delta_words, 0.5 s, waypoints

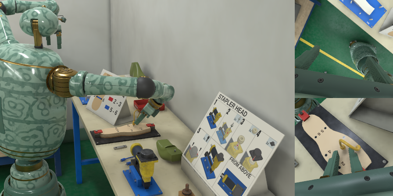R -37 798 1837, -60 78 17, 27 0 96, 24. L -525 528 2289, 0 100 0, 66 0 -75, 110. Base. Camera 861, 0 35 94, 100 -1 0

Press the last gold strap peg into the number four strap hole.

R left 21 down 6 away 7 tipaway 0 L right 0 B500500500
